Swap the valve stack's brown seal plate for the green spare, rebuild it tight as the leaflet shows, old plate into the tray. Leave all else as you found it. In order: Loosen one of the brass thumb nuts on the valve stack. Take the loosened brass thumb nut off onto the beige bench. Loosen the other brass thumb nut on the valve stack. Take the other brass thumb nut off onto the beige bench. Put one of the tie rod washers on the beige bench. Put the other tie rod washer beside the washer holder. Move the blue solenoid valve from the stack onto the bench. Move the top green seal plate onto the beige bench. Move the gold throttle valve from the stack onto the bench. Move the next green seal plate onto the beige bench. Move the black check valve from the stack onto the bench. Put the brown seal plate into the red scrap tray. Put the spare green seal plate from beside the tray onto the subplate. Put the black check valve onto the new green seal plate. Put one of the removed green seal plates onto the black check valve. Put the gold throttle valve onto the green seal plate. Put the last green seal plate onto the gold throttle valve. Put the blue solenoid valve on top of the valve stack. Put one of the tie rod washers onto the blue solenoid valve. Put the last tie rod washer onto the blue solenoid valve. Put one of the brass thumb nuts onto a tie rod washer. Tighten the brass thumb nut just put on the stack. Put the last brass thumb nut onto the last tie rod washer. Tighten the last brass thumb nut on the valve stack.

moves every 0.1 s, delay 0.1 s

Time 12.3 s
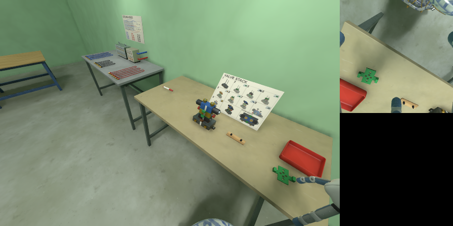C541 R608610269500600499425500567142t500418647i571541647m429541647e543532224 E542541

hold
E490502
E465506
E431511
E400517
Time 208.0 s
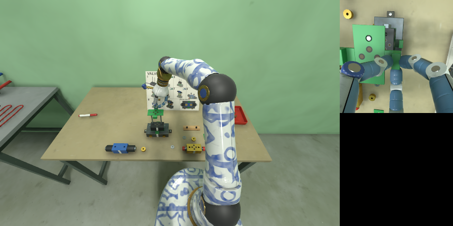C548 R483628380477597490545520587008t500487647i511506647m491505645e531549314 E500548

hold
hold
R500507500
R500514500
R500519500
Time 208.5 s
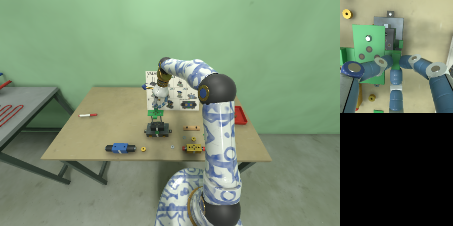C548 R483629380477597490545520587008t500487647i511506647m491505645e531550315 E500548

R501522500
R501524500
R500525500
R500524500t501515492i486483489m507495496
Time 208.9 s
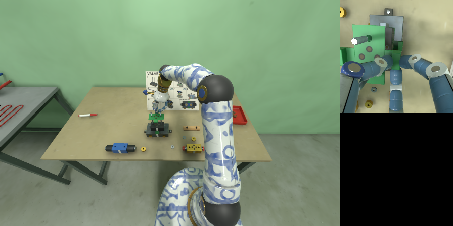C548 R483638380477597490545520587008t500487647i511506647m491505645e531552317 E500548

R500523500
R500524499
R500522500
R500517500
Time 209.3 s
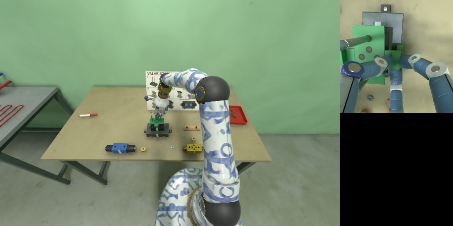C548 R483649379477597490545520587008t500487647i511506647m491505646e531555320 E500548

R500511500
R500508500
R501506500t501516492
R501504500t501516491i486484488m506494496
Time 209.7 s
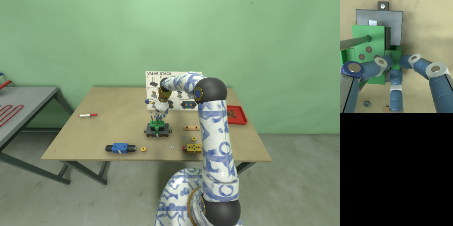C548 R483655380477597490545520587008t500487647i511506647m491505646e531557322 E500548

hold
hold
hold
Rt501508496i492492495m503497498
Rt500500501i500500501m501500500
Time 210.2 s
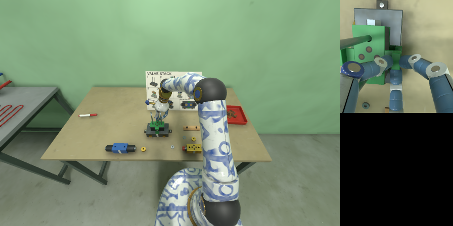C548 R483656380477597490545520587008t500487647i511506647m491505646e531557322 E500548

Rt500499500i501500500m499501500
Rt500499500i501500500m498501500
Rt500498499i502500499
Rt500498499i502501499m497501500
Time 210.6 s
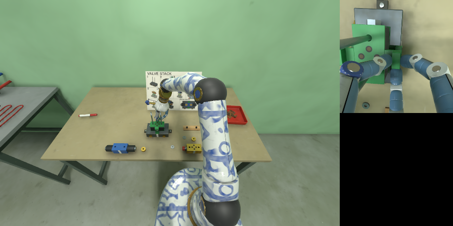C548 R483656380477597490545520587012t500484648i512507648m490506646e531557322 E500548

Rt500492499i508504499m493504500
Rm493504500
Rt500496500i505503500m494504501
hold
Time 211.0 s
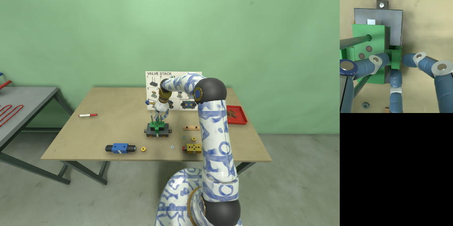C548 R483656379477597490545520587024t500478646i517510646m485508646e531557322 E500548

hold
Rm499501500
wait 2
R500492500
R500482500
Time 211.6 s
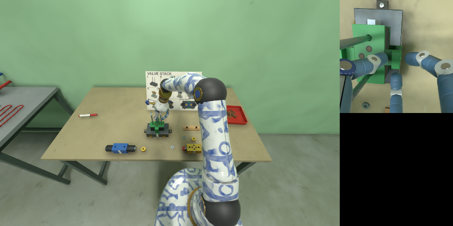C548 R483656379477597490545520587028t500478647i519511647m481511646e531557322 E500548

R500471500
R500462500
R500458499
R500457499
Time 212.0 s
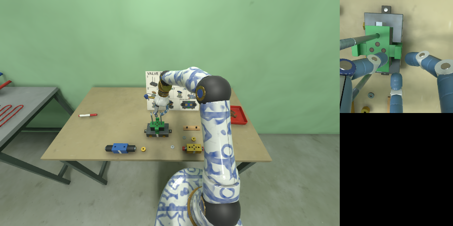C548 R483642380477597490545519587028t500478647i519511647m481511646e531553318 E500548

R500457500
R500457500
R501457499
R505462496499499499500t500497500i503501500m497501500
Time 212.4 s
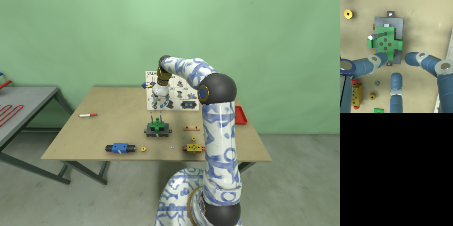C548 R483623379477597490545519587028t500478647i519511647m481511646e531549313 E500548

R518484486500495498500t500492500i507504500m492504500
R532506477501492497500t500486500i512507500m488507500e517483478
R538518473501492497500t500483500i515509500m485509500
R537523473501492497500t500482500i516510500m484510500
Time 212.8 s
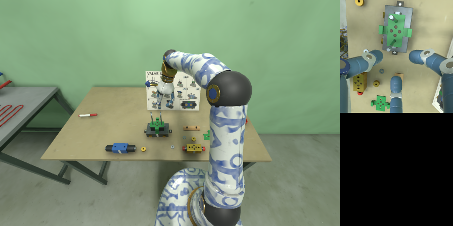C548 R492619372481598490539517591047t500468647i527515647m473515646e534543307 E500548

R535526473501491496500t500482500i517510500m483510500
R535526473500491496500t500485500i515508500m485508500
R536527474500491496500t500490500
R536528475500491496500m495503500
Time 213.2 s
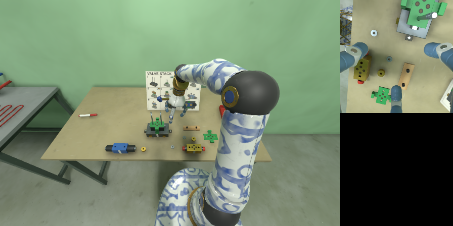C548 R508631361487599489527514595089t500447647i545526647m455526647e539538297 E500548

R535528475500491496500
R534529475500492496500
R533530476500492497500
R532531477500491497500
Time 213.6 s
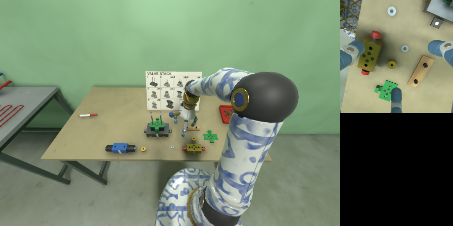C548 R523643350493599488515512598096t500444647i549528647m452528647e542535292 E500548

R531531478500491496500
R528530479500492496500
R520524485500494497500
R512516491500497498500
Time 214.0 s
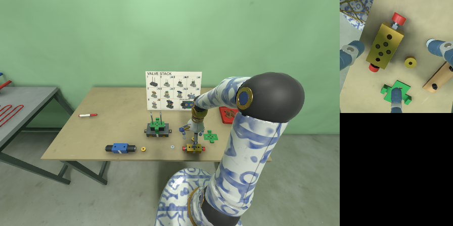C548 R536657340498599488503512599096t500444647i549528647m452528647e545536292 E500548

R505508496500498499500
hold
hold
hold
R500506500
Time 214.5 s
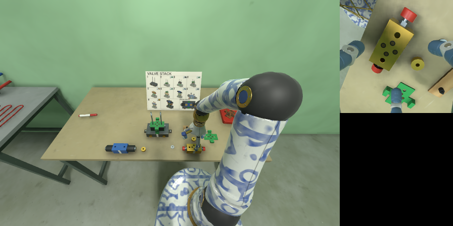C548 R538660339500599488501512599096t500444647i549528647m452528647e546536293 E500548

R500513500500501500500
R500518500
R501519500
R501519500
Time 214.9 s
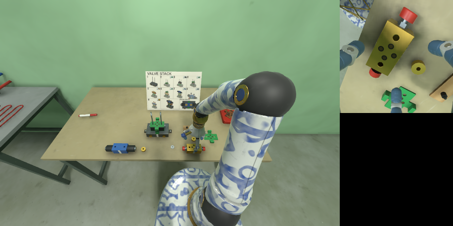C548 R538664339500599488502512599096t500444647i549528647m452528647e546538297 E500548

R500517500
R500514500
R500510500
hold
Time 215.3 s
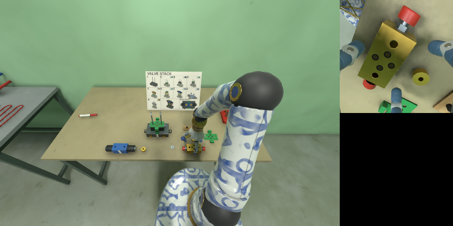C548 R538672339500599488502512599096t500444647i549528647m452528647e547541303 E500548

R500501500
hold
Rt500506500i495498500m505497500
Rt500511500i490495500m509494500
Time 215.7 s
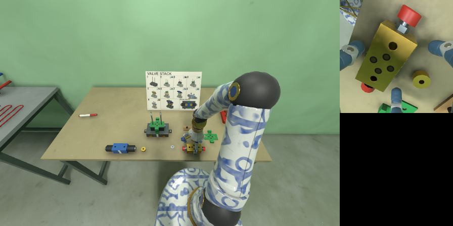C548 R538673339500599488502512599096t500444647i549528647m452528647e547542304 E500548

Rt500512500i490494500m510494500
Rt500511500i490494500m510494500
Rt500498500i490494500m511494500
Ri489494500m511494500
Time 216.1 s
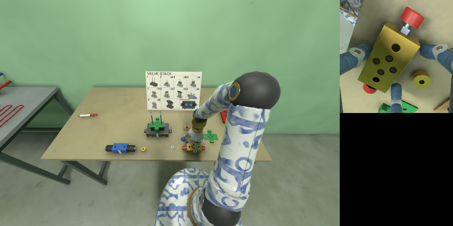C548 R538673339500599488502512599071t500456647i538522647m463521647e547542304 E500548

Ri489494500m511494500
Ri489494500m511494500
Ri489494500m511494500
Rt500503500i496498499m503498499
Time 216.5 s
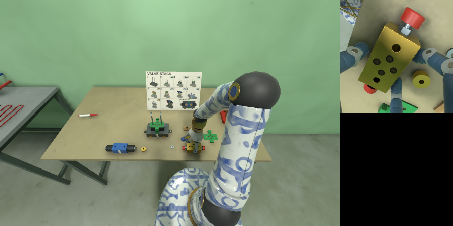C548 R538673339500599488502512599057t500450647i526515647m475515647e547542304 E500548

Rt500514498i487492493m513492493
Rt500528493i475485484m525484484
Rt500534489i467480476m533480476
Ri474481480m526481480
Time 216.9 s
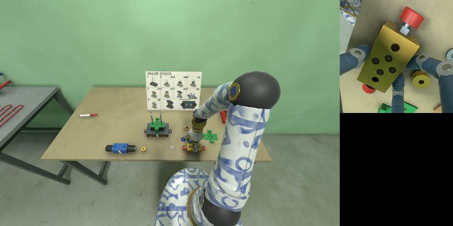C548 R538673339500599488502512599036t500455646i511512642m489512642e547542304 E500548

Rt500534489i482481485m519481484
Ri483482486
hold
hold
hold
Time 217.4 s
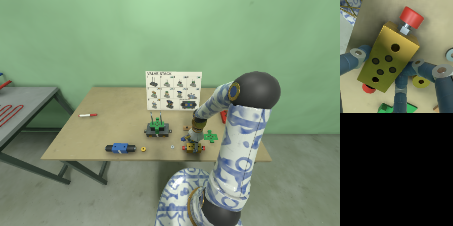C548 R538673339500599488502512599031t500456646i505512640m494512641e547542304 E500548

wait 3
R500501499
hold
hold
R500496499
R499490499
R497479501
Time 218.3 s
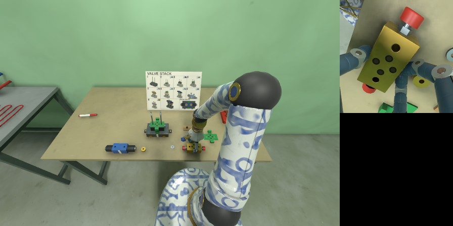C548 R538672338500599488502512599031t500456646i505512641m494512641e547542303 E500548

R495468503
R489457507i483481484
R482451512
R475451515
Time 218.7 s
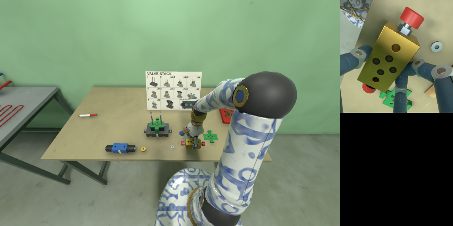C548 R534658341500599488502512599031t500456646i505512641m494512641e545537294 E500548

R471454517
R468457519500500500500
R466459520
R465462520
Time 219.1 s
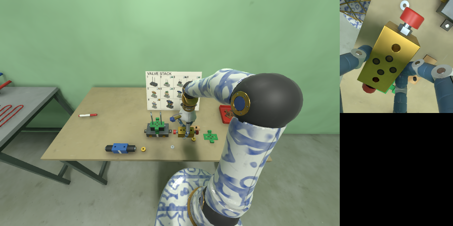C548 R522639348500599489502511599031t500456646i505512641m494512641e540534288 E500548

R464464521500499500500
R462466523e495507518
R461468524
R460471524501500501500
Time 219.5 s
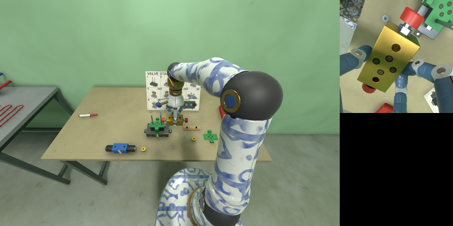C548 R506624358501599489501511599031t500456646i505512641m494512641e537536293 E500548

R458475524
R457483525
R459491525
R469501519
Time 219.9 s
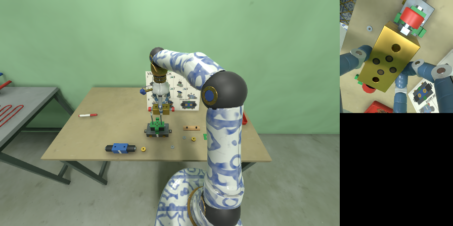C548 R488615369501599489501511599031t500456646i505512641m494512641e531542305 E500548

R482507511
R493505504
R498501501
hold
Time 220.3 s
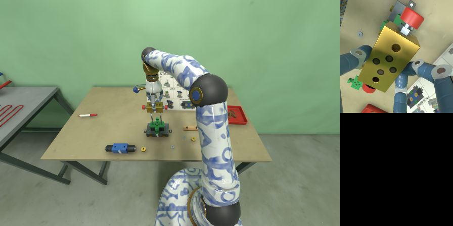C548 R481617373501599490501510599031t500456646i505512641m494512641e525549312 E500548

hold
hold
hold
R501502499
R501507499501499500500
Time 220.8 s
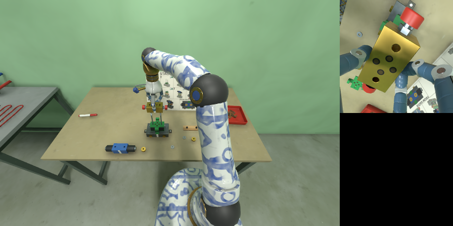C548 R481617373500600490501510600031t500456646i505512641m494512641e525548312 E500548

R501509499
R500508499
R500506499
R500505499
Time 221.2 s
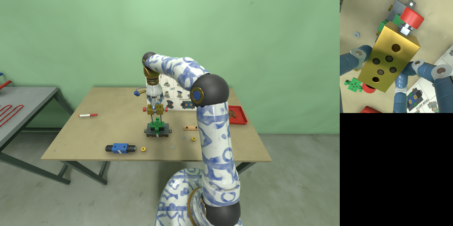C548 R481622373501600491500509600031t500456646i505512641m494512641e526548312 E500548

R501504500
R501504500
hold
hold
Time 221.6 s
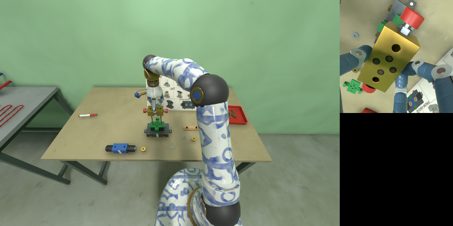C548 R481624373500600491500509600031t500456646i505512641m494512641e526549312 E500548

hold
hold
R500504499
R500512499
R500518500
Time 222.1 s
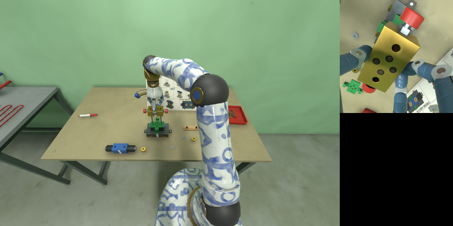C548 R481625373500600491500509600031t500456646i505512641m494512641e526549312 E500548

R500521500
R500522500
R501522500
R501522500
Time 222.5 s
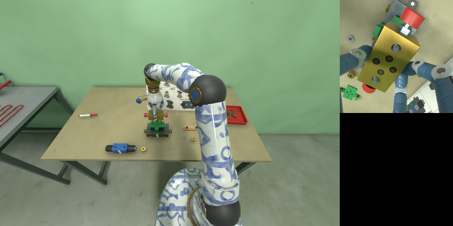C548 R481635373500600491500509600031t500456646i505512641m494512641e525551314 E500548

R501522499
R500521500
R500519500
R500515500
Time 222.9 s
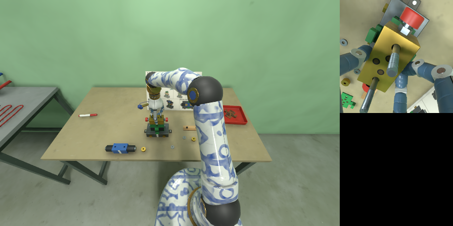C548 R481645373501600491500509600031t500456646i505512641m494512641e525553317 E500548

R501509499
R501506499
R500505500
R500502500
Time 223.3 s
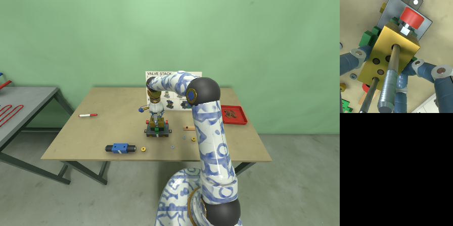C548 R481651373500600491500509600031t500456646i505512641m494512641e524555319 E500548

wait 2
R500502500500500500500t500518496i491491493m510490493
Rt500501500i499500500m501500500
Rt500499500i501500500m499500500
Rt500498500i501501500m499501500
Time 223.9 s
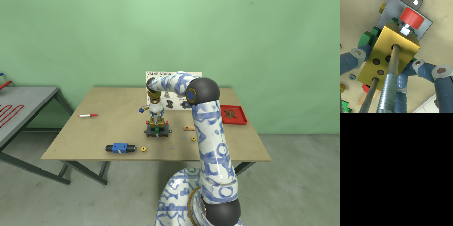C548 R481652373500600491500509600033t500455646i506513641m493513642e524555319 E500548

Rt500499500i502501500m498501500
Rt500498500i502501500m498501500
Rt500492500i515505503m485505503
Rt500486500i530510505m471510504
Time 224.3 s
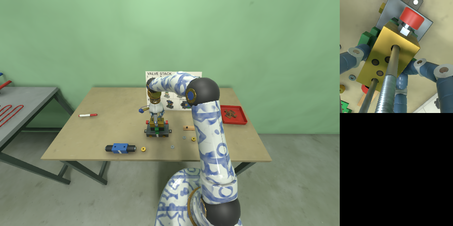C548 R481652373500600491500509600038t500452646i508514641m491514642e524555319 E500548

Rt500483500i535513505m466513504
Rt500490500m474510502
Rt500497500i515505501
Rt500503500m494502500
